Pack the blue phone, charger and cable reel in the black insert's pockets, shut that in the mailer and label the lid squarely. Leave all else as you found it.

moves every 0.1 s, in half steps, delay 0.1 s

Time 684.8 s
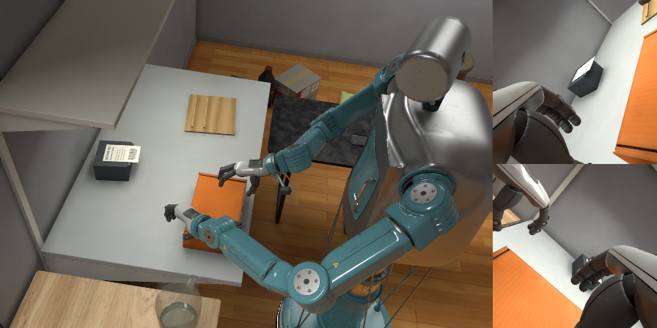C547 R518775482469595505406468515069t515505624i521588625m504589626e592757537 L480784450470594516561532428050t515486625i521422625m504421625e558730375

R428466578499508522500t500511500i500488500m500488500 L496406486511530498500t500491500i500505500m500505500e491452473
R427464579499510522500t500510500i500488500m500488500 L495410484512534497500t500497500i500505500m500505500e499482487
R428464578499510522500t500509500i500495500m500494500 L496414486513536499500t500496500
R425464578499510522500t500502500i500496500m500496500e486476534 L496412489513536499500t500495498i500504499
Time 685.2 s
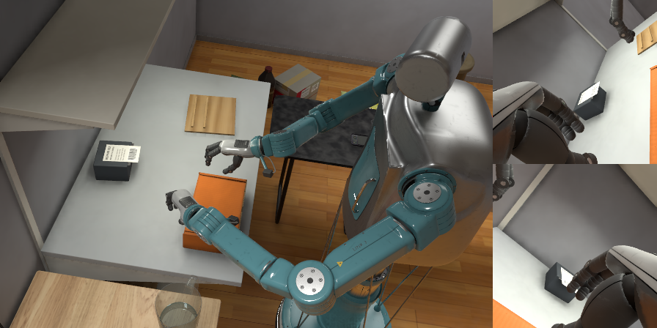C547 R503768497456590506413456521039t515519624i521573625m504574626e590753545 L479766448475593527547536420028t516475625i521432625m504432625e556721369

R427466579499510522500t500503500e484474531 L496412489513536499500t500498500i501500500
R425464578499510522500i500497499m500498499 L493412488513536499500
R427466577499508522500t501507499i500494499m500496499 L494416487512536497500
R427466577500508523500t500501500i500501500m500499500 L496420489511534498500
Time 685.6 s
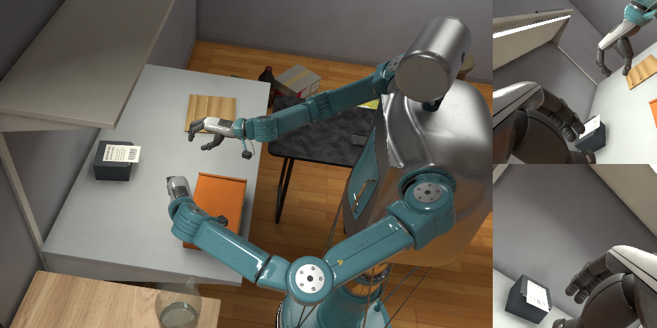C547 R487761513444582509422443527031t515523624i521569625m504570625e587748551 L479747445485590541526544414024t515473624i521434625m504434625e553718372

R428466578500510523500m500501500 L498438492509526499500
R427466577499510522500e474474504 L499458494506518499500
R430466573499508522500i500501500m500501500 L500480496
R437470566500508519500 L499492498
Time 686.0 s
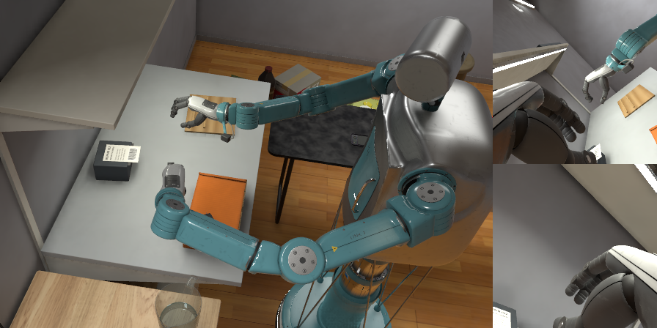C547 R471753530432572513434432532029t515525624i521569625m504569625e583744553 L479734444494587550509550414024t515473625i522433625m504434625e548711380

R453478550499506514500
R470484532499504510500
R485492514
R496498505501502502500
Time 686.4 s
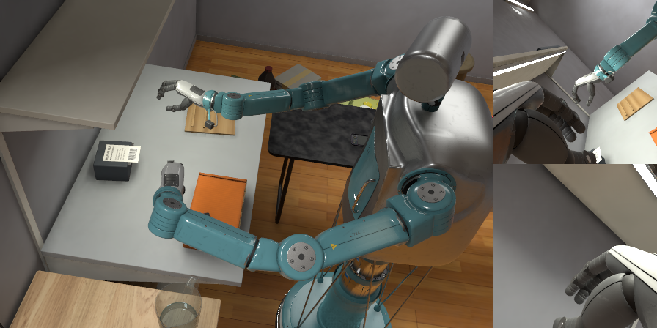C547 R460748541426565516443426535030t515525624i521569625m504570625e578740552 L478733444495587550509550414024t515473625i522433625m504434625e547711381

hold
hold
hold
B499497503
B496489510
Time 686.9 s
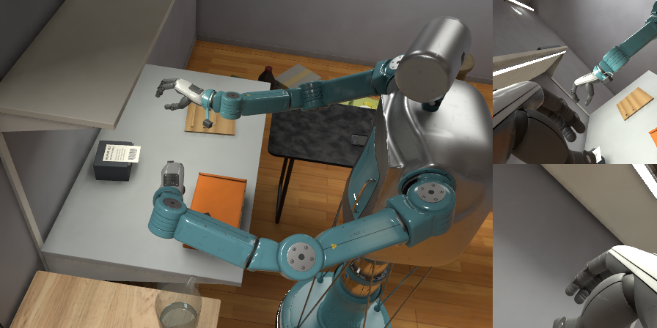C547 R459748542425564517444425535030t515525624i521569625m504570625e578739551 L478733444495587550509550414024t515473625i522433625m504434625e547711381

B493477521
B490464532
B487453541
B485446548
